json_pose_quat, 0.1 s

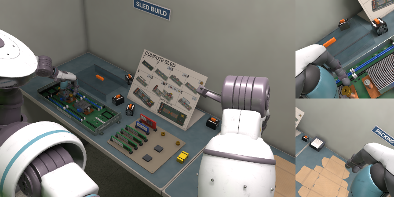R 429 -545 531, 0 0 -100, 100 0 0, 119, tips 21 -14 152, 30 130 154, 6 130 155. L 601 509 60, 1 0 -100, -100 0 -1, 9, tips 15 -38 153, 31 -79 155, 9 -55 87. Base. Camera -206 -756 1133, 60 52 -60, 67 -75 2
{"right": {"position": [0.429, -0.545, 0.531], "rotation": [0.000, 0.707, 0.707, -0.002], "gripper": 0.119, "thumb": [0.021, -0.014, 0.152], "index": [0.030, 0.130, 0.154], "middle": [0.006, 0.130, 0.155]}, "left": {"position": [0.601, 0.509, 0.060], "rotation": [0.002, -0.708, 0.706, -0.002], "gripper": 0.009, "thumb": [0.015, -0.038, 0.153], "index": [0.031, -0.079, 0.155], "middle": [0.009, -0.055, 0.087]}, "base": [0.000, 0.000, 0.000]}

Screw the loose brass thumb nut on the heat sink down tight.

{"left": {"gripper": 0.008, "thumb": [0.022, -0.040, 0.152], "index": [0.024, -0.076, 0.154]}}
